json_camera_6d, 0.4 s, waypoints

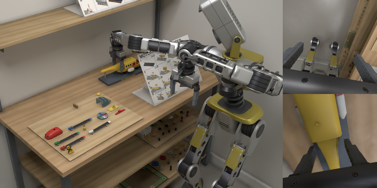R -144 -170 2351, -1 84 55, 65 42 -63, 61. L 178 13 1618, -2 84 54, -71 -39 58, 110. Base. Camera 1200, 2 -84 -54
{"right": {"position": [-0.144, -0.170, 2.351], "rotation": [0.760, -0.352, 0.546, 0.649, 0.423, -0.632], "gripper": 0.061}, "left": {"position": [0.178, 0.013, 1.618], "rotation": [-0.702, 0.372, -0.607, -0.712, -0.389, 0.585], "gripper": 0.110}, "base": [0.000, 0.000, 0.000]}

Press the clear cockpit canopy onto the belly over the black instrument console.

{"right": {"position": [-0.144, -0.175, 2.347], "rotation": [0.760, -0.351, 0.547, 0.650, 0.421, -0.633], "gripper": 0.061}, "left": {"position": [0.178, 0.013, 1.618], "rotation": [-0.702, 0.372, -0.607, -0.712, -0.389, 0.585], "gripper": 0.110}, "base": [0.000, 0.000, 0.000]}
